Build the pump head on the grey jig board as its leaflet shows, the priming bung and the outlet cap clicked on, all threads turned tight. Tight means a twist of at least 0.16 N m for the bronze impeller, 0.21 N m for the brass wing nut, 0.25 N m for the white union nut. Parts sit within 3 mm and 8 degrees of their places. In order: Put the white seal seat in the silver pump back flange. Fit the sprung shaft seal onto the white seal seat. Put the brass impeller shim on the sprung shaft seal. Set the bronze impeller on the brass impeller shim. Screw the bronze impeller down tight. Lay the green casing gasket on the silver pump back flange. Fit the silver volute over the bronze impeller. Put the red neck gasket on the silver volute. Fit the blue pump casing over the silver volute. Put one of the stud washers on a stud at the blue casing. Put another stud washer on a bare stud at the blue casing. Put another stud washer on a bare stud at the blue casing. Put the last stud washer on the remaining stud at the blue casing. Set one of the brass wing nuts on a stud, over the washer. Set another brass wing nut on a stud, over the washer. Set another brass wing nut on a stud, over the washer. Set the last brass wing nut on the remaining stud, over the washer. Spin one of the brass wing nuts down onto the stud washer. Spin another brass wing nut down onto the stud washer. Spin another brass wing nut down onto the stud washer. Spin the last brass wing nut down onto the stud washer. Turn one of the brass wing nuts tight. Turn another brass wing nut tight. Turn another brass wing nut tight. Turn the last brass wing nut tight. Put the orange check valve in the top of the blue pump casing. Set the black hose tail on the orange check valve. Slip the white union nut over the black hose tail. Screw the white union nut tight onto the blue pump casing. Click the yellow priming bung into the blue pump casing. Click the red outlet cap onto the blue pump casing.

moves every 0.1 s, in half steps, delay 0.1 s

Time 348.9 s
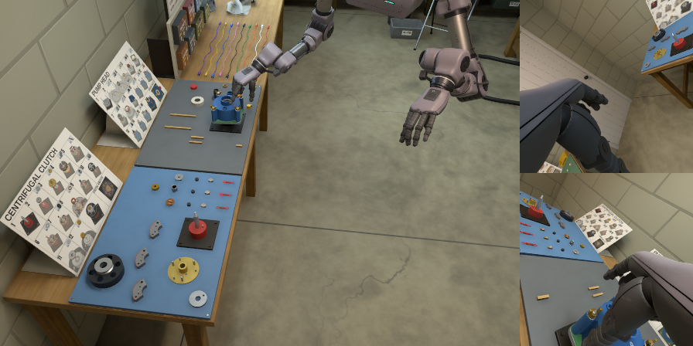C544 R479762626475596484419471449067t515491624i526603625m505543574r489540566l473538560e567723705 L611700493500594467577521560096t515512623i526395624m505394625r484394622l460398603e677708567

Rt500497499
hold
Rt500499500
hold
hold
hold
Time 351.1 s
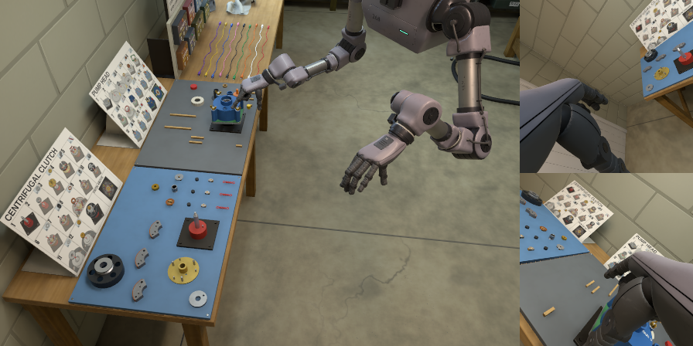C544 R485762614472596494406471481071t515488623i526604625m505543574r489540566l473538560e594723660 L561700443488594469593521529096t515512623i526395624m505394625r484394622l460398603e652708493

B545557440
B545556441
B546557440
B545557441
B545557441
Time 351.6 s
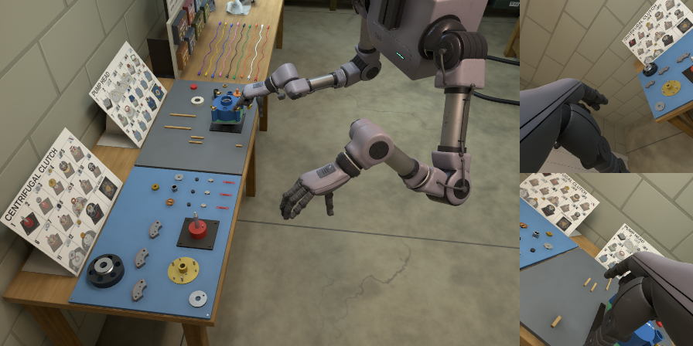C544 R486762605471596500404471502071t515488623i526604625m505543574r489540566l473538560e602723626 L522700421482594473598521507096t515512623i526395624m505394625r484394622l460398603e621708450

B543555442
B541552444
B540551446
B539550449
B537548451
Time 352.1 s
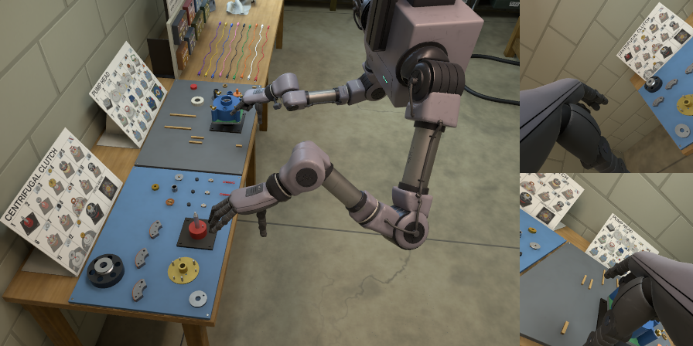C544 R485762597472596506407471522071t515488623i526604625m505543574r489540566l473538560e603723592 L481700410476594477597521487096t515512623i526395624m505394625r484394622l460398603e584708416

B535544454
B532541457
B528536462
B524532467
B521529471
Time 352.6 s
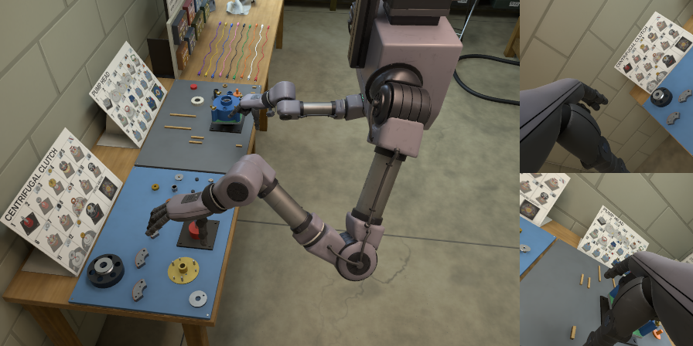C544 R483762591473596511412471537071t515488623i526604625m505543574r489540566l473538560e599723566 L449700407473594481593521471096t515512623i526395624m505394625r484394622l460398603e550708396

B518525475
B514519480
B510514486
B507509491
B503504496
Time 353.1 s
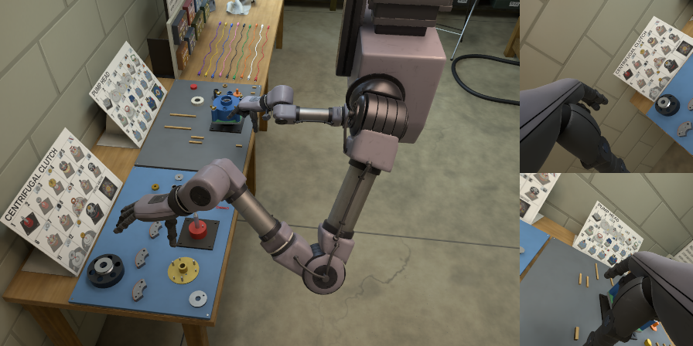C544 R482762588474596513415471544071t515488623i526604625m505543574r489540566l473538560e595723553 L434700407472594484591521464096t515512623i526395624m505394625r484394622l460398603e532708387

hold
hold
hold
hold
hold
R497500518499492496500t500503501i500497501
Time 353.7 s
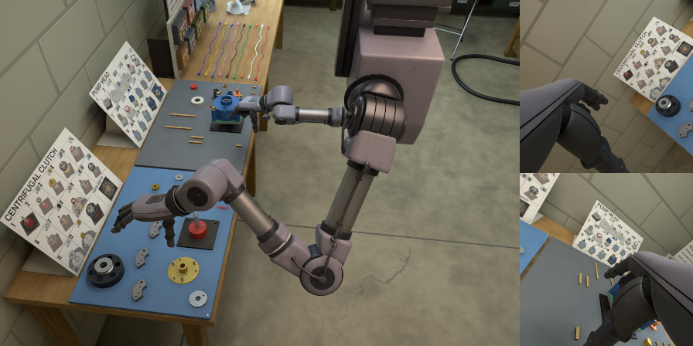C544 R482762588474596513415471544071t515488623i526604625m505543574r489540566l473538560e594723552 L433700407471594484591521463096t515512623i526395624m505394625r484394622l460398603e530708387

R492502539496484493500t500506502i499493501
R485502573495470486500t500509501i499491500
R482506594495460480500t500510501i499490500
R479504612494454476500t500510500i499491500
R479504612494452474500t500510500i499490500
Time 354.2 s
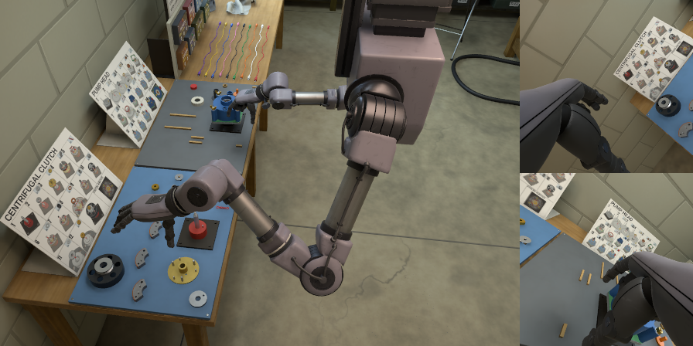C544 R480764602482598506405481526055t515497625i525593626m505543574r489540566l473538560e591717577 L433700407471594484591521463096t515512623i526395624m505394625r484394622l460398603e530708387

R481508598497458479500t500510500i499490500
R483516580498464483500t500510500i499491500
R490526545499478489500t500509500i499491500
R495528521499490496500t500508499i499490499
R499526504500496498500t500508499i499489499
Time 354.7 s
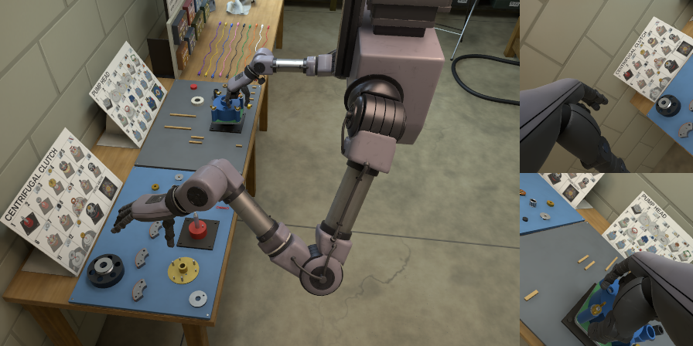C544 R476767626499600500400499492033t515513625i523577626m505543574r489540566l473538560e574706599 L433700408471594484591521463096t515512623i526395624m505394625r484394622l460398603e530708387

R500516502t500508500i500494500
R500508500t500509500i500496500
Rt500501500i500497500
Rt501512497i499484495m500500498r500500498l500500498
Rt500501500i500498500m500500501r500500499l500500499
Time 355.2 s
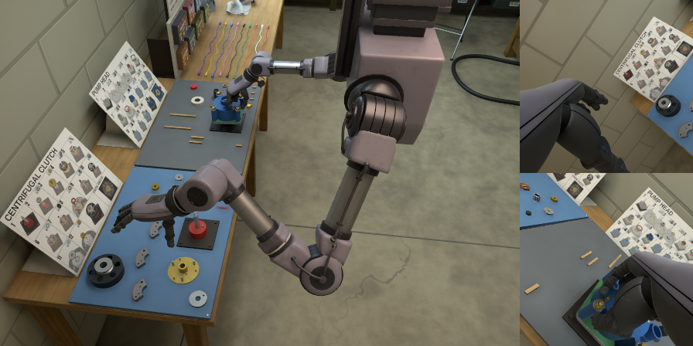C544 R476772626500600500401500490016t515524624i522567626m505543574r489540566l473538560e571707597 L433700407471594484591521463096t515512623i526395624m505394625r484394622l460398603e530708387

Rt499502501m500500501
Rt500502500i500499500m500500501
Rt501515496i499485495m500500497r500501498l500500498
Rt500501500i500499501m500500499r500500501l500500501
Rt500501501i501506502m500500501
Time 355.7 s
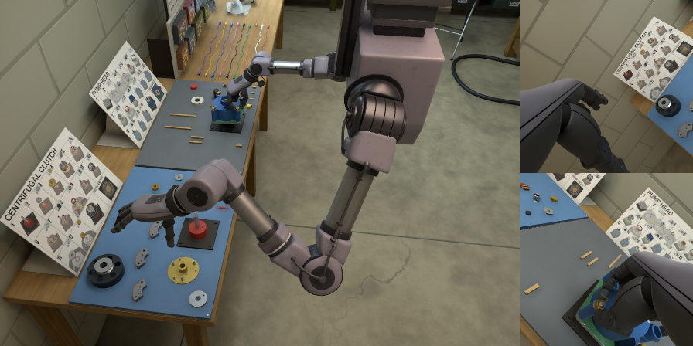C544 R476771626500600500401500490004t515532623i521558624m505543574r489540565l473538558e572707597 L433700407471594484591521463096t515512623i526395624m505394625r484394622l460398603e530708387

Rt501503500i500499500m500500501r500500501l500500501
Rt502514496i499486495m500500497r500500497l500500498
Rt502521492i498478490
Rt502516495i499485494l500500498
R500498500500496500500t501506498i499494498m500500501r500500501l500500501
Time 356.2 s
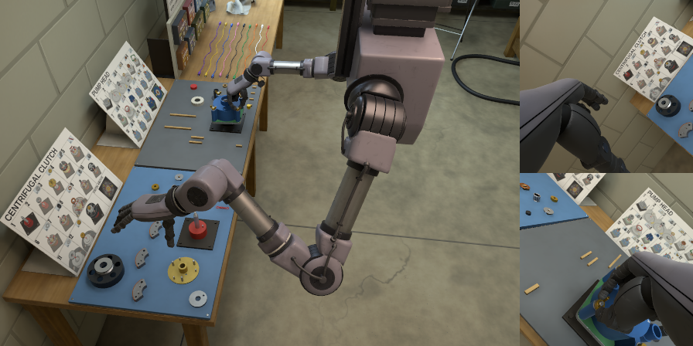C544 R476772626500600500401500490001t515534623i521557624m505543571r489540563l473538558e572707597 L433700407471594484591521463096t515512623i526395624m505394625r484394622l460398603e530708387

R500498500500492500500t501499500i500502500m500500502r500500502
R498496501500486500500t501498500i500502500m500500502
R498492500500478500500
R500484500500478500500t501499500i500501500
R500476500500484500500t500499500i500502500
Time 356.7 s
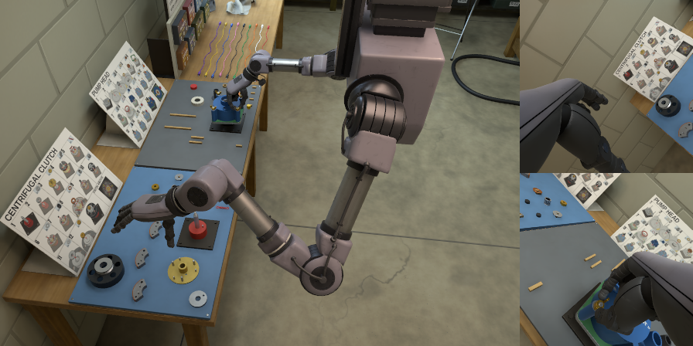C544 R475771626500600500402500479004t515532623i522559624m505543573r489540565l473538559e570706599 L433700407471594484591521463096t515512623i526395624m505394625r484394622l460398603e530708387

R500472500500498500500t500498501i500503501m500500501r500500501
R500470500500516500500t500497501i500503501l500500501
R502476500498524500500i500503501
R500484500498524500500
R500492500500516500500t500499500
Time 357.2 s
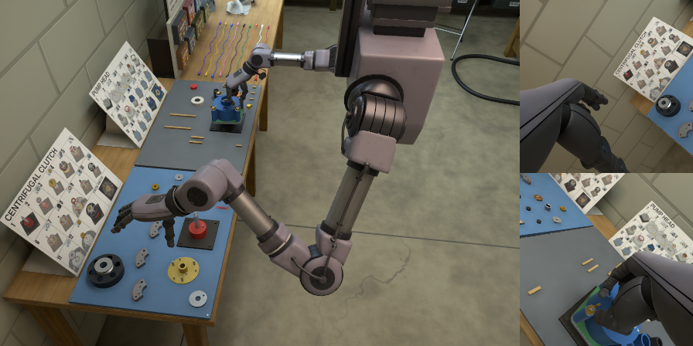C544 R475763626500600500401500485009t515529624i522563625m505543574r489540566l473538559e574703602 L433700407471594484591521463096t515512623i526395624m505394625r484394622l460398603e530708387

Ri500501500
hold
hold
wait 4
R498500500
hold
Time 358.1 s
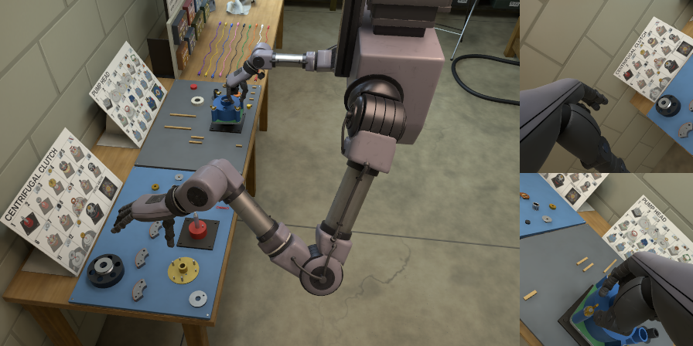C544 R475763626500600500401500490010t515529624i522565626m505543574r489540566l473538559e574703602 L433700407471594484591521463096t515512623i526395624m505394625r484394622l460398603e530708387

hold
hold
R500512500
R500524500
R500532500
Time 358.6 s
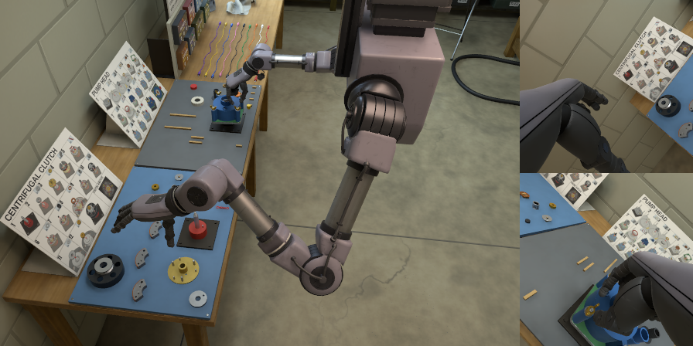C544 R475765626500600500401500490010t515529624i522565626m505543574r489540566l473538559e573704600 L433700407471594484591521463096t515512623i526395624m505394625r484394622l460398603e530708387

R500534502
R500528500
R502518500
hold
R500502500
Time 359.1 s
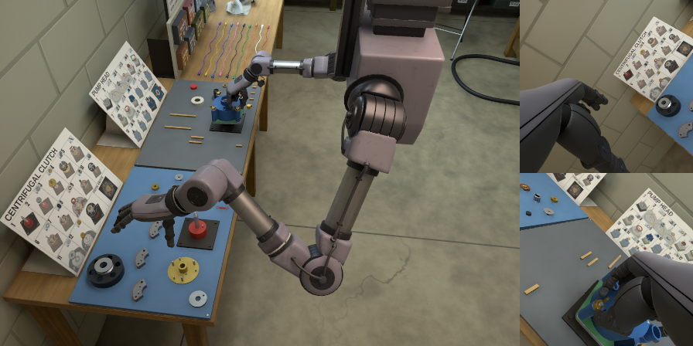C544 R476771626500600500401500490010t515529624i522565626m505543574r489540566l473538559e571707598 L433700407471594484591521463096t515512623i526395624m505394625r484394622l460398603e530708387

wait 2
Rt500502500i500499500
Rt500505500i500495500
hold
Rt500504500i499495500
Rt500505500i499495500
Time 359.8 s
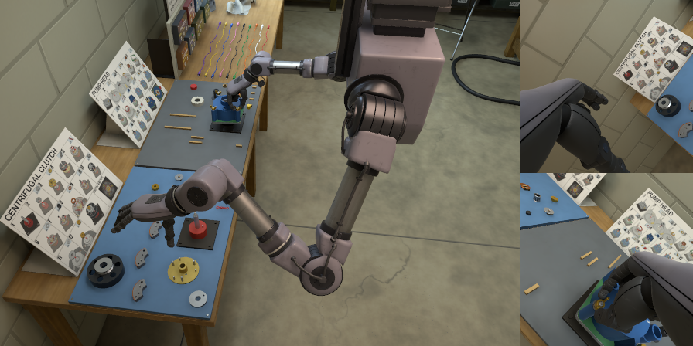C544 R476771626500600500401500490004t515532624i522560626m505543574r489540566l473538559e571707597 L433700407471594484591521463096t515512623i526395624m505394625r484394622l460398603e530708387

Rt501502499i500498499
Rt501509497i499492497m500500499r500500498l500500499
Rt502515495i499487494m500500497r500500497l500500497
R498500500500504500500t502517494i499485493r500500497
R500498500500532500500t503517494i499484493m500500497r500500497l500500498
R502498500500562500500t503518494m500500497r500500497l500500498
